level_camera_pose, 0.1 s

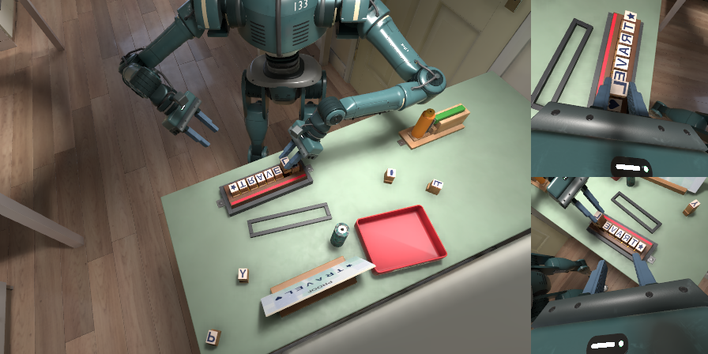R -203 665 518, 62 74 -25, -36 -1 -93, 45. L 12 779 497, -60 76 -24, -38 0 93, 28. Base. Camera 884, -6 87 49, 100 7 0
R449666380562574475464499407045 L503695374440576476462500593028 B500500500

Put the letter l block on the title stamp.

L503696374440576476462500593020
